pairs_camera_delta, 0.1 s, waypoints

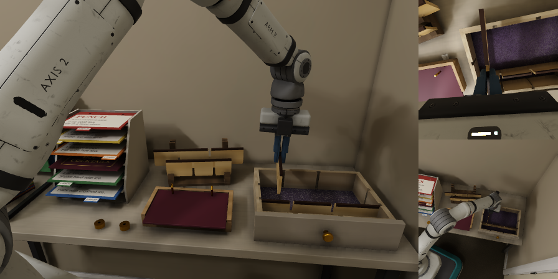R 177 44 677, 0 92 40, 98 8 -19, 5. Camera 459, -2 -92 -39

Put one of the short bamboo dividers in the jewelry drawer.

position x=+18 y=+18 z=-8 rotation rx=-0.3 ry=-3.6 rz=-1.9 grip=-5
